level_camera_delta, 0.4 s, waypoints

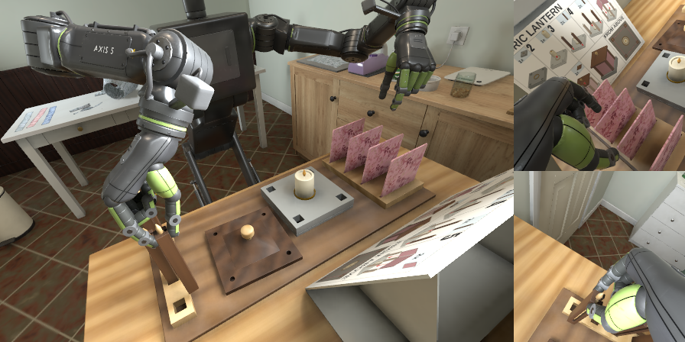R -163 253 221, 12 98 -18, -85 1 -53, 3, tips 15 34 124, 16 60 125, 6 44 67, -10 40 59, -21 40 53. L 279 241 561, -23 97 0, 4 1 100, 35, tips 15 -12 125, 15 -81 125, 6 -43 74, -10 -40 66, -21 -39 59. Base. Camera 1277, -7 59 81, 99 12 0

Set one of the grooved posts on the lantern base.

R596492557501446493497t504532485i507467483m500501496r500501498l500501498 L501500500500500500501t500500500i500500500m500500499r500500500l500500499 B500500500
